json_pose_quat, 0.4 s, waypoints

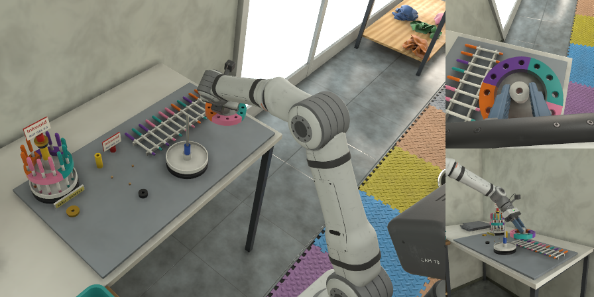R 708 -158 176, 33 -55 -77, -86 -50 -1, 28. Base. Camera -59 576 1033, 51 -49 -70, -64 -76 6
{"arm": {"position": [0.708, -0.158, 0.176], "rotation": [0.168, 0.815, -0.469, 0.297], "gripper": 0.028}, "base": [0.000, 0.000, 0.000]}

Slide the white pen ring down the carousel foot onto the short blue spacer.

{"arm": {"position": [0.702, -0.045, 0.275], "rotation": [0.168, 0.814, -0.469, 0.298], "gripper": 0.023}}
